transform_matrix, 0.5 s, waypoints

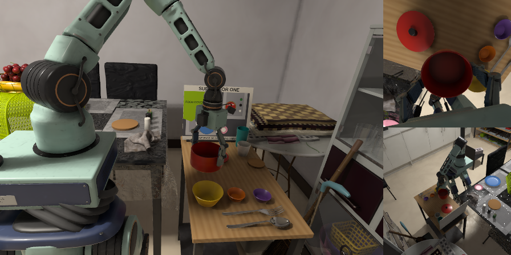R 183 -397 837, -1 1 -100, -81 -58 0, 119. Base. Camera -494 -247 1248, 91 -12 -41, -10 -99 6
matrix: 0.582 -0.813 -0.006 0.183 -0.813 -0.582 0.007 -0.397 -0.009 0.001 -1.000 0.837; gripper: 0.119
base: 0.000 0.000 0.000

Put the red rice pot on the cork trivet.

matrix: 0.608 -0.794 -0.011 0.292 -0.794 -0.608 0.002 -0.271 -0.008 0.008 -1.000 0.880; gripper: 0.104
